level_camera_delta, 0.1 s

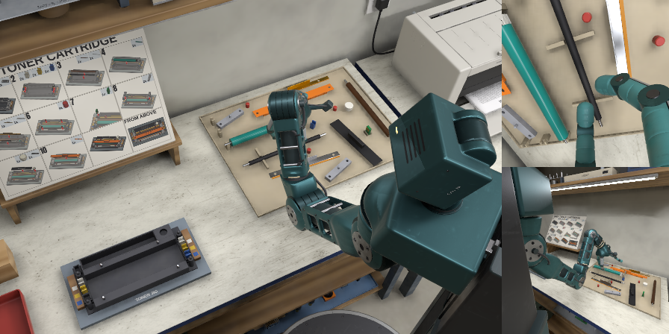R 130 1152 960, 2 99 13, -37 13 -92, 92, tips 0 -122 127, 17 10 153, -17 10 152. Base. Camera 1252, 2 80 60, 100 -3 0

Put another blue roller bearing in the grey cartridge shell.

R535512549489514502499t500500500i500500500m499500500 B500500500
